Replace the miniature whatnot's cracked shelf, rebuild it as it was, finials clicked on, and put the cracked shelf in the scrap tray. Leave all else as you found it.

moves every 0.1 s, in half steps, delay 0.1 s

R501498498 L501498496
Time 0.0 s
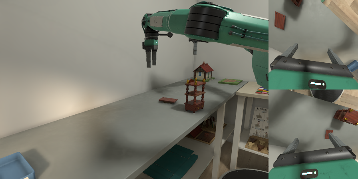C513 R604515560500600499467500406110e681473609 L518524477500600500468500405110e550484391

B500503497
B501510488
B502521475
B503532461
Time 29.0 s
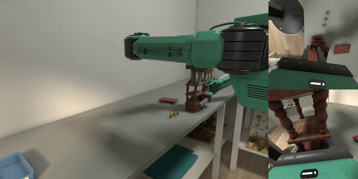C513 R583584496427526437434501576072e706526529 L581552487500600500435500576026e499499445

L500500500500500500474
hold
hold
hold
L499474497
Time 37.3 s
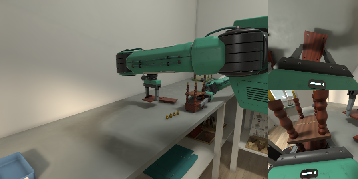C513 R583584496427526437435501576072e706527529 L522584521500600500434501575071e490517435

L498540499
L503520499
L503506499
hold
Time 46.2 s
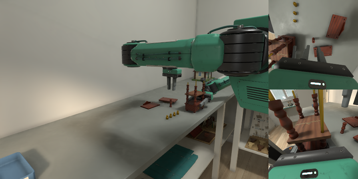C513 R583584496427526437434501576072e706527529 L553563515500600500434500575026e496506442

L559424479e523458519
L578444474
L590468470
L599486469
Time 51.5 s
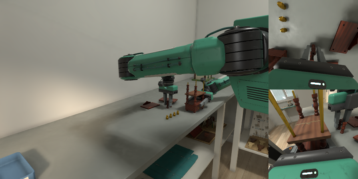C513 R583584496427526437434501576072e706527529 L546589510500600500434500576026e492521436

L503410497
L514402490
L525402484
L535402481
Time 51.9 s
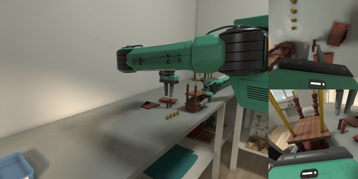C513 R583584496427526437434501576072e706527529 L549569508500600500434500576026e490510436

Re498508499 L540404479e508450512
L543406478e512444513
L551418472e514454514
L565436463
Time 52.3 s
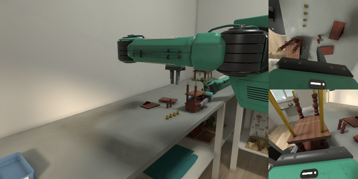C513 R583584496427526437434501575072e706527529 L558550504500600500434500576026e492499438

L573468459
L570502462
L551534472
L525556486
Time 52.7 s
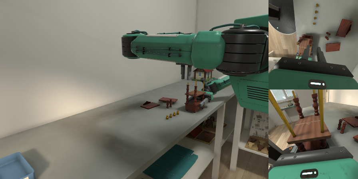C513 R583584496427526437434501575072e706527529 L571547497500600500435500576026e496498442

L504562495
L499560497
L499546497
L499524497
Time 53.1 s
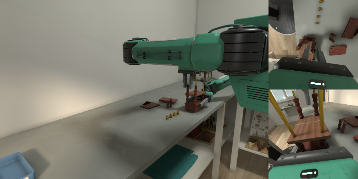C513 R583584496427526437434501576072e706527529 L573560496500600500434500576026e497505443

L498508499
hold
hold
hold
L501498498500500500474
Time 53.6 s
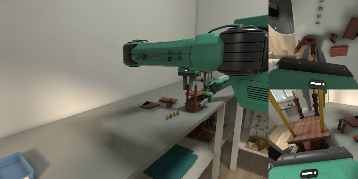C513 R583584496427526437434501576072e706527529 L572562496500600500434500576026e497507443

hold
hold
hold
L499480497e498484499
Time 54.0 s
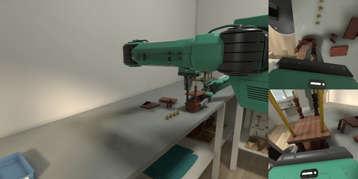C513 R583584496427526437434501576072e706527529 L573562496500600500434500576013e497507443

L499444497
L498416499
L499408497
L482424502
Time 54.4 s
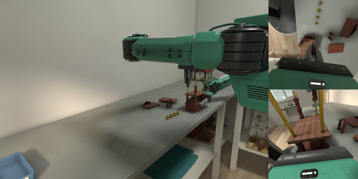C513 R583584496427526437435501576072e706527529 L572550496500600500435500576013e497501443

L452454510
L428498516
L420536519
L423560518e470530467
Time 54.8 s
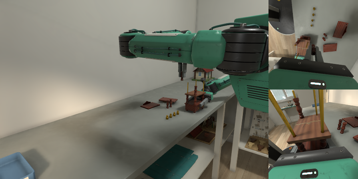C513 R583584496427526437435501576072e706527529 L562544499500600500435501576013e493497439

L425568517
L428570516
L432574515
L446582512
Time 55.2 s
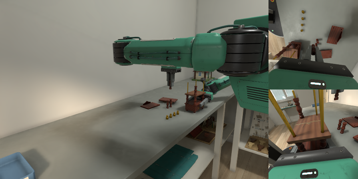C513 R583584496427526437435501576072e706527529 L547558503500600499435501576013e488504433

L466590506
L482594502e498544493
L494590500502500501500e506540502
L500576500
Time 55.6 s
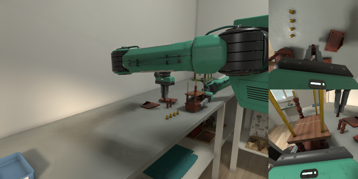C513 R583584496427526437435501576072e706527529 L540577504500600500435500576013e486513430

L503560499
L501538498
L501518498
L501506498
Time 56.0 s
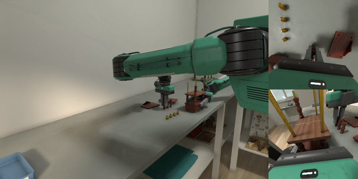C513 R583584496427526437435501576072e706527529 L540588504500600500434500576013e487520430

hold
hold
L501502498500500500513
hold
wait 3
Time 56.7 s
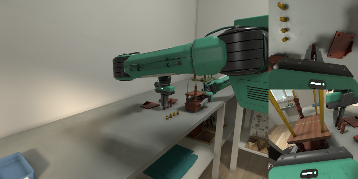C513 R583584496427526437434501576072e706527529 L540589504500600500434500576014e487520430

hold
L498476499
L498440499
L506410496
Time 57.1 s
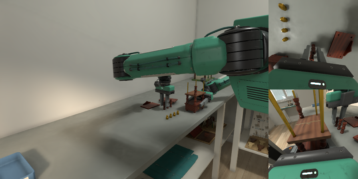C513 R583584496427526437434501576072e706527529 L540586504500600500434500576026e487520430

L521404489e498448506
L536406484
L549410478
L555414474
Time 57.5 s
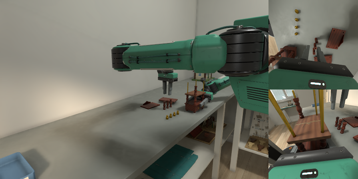C513 R583584496427526437434501575072e706527529 L547565502500600500434500576026e486508431

L557416472
L563422470
L570432467
L582450464e529468532
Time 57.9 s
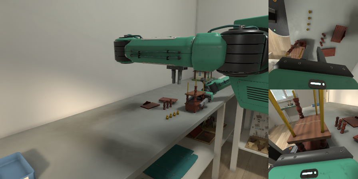C513 R583584496427526437434501575072e706527529 L558550496500600500434499576026e489502434

L589472461e533474536
L588494460
L575516464
L552536477
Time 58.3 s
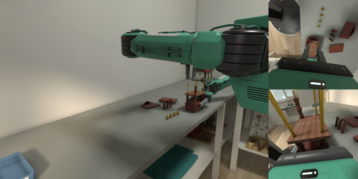C513 R583584496427526437434501575072e706527529 L576546489499600500435499576026e495497441

L524554488
L504560495
L499560497
L499546497
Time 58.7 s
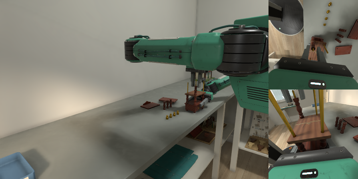C513 R583584496427526437434501576072e706527529 L581557487500600500434500576026e499502445

L499526497
hold
hold
L500498500
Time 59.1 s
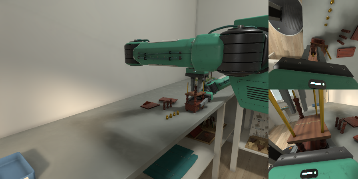C513 R583584496427526437434501576072e706527529 L581562487500600500435500576026e498506445

hold
hold
L499498497500500500474
hold
hold
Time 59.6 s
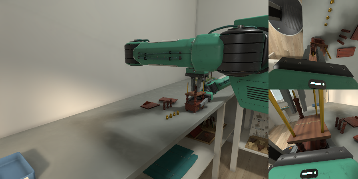C513 R583584496427526437435501576072e706527529 L581562487500600500435500576013e499506445

hold
L499480497
L499444497
L499416497
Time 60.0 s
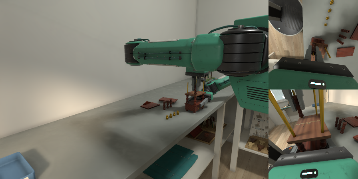C513 R583584496427526437435500576072e706527529 L581557487500600500435500576013e498504445

L499406497e504446500
L482422504e492454488
L448446513
L420478519
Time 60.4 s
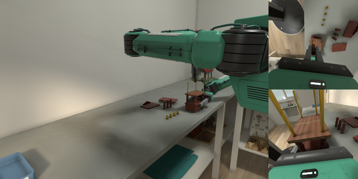C513 R583584496427526437435500576072e706527529 L578542488500600500435500576013e498496444

L409506521
L411532520
L418554518
L425568519
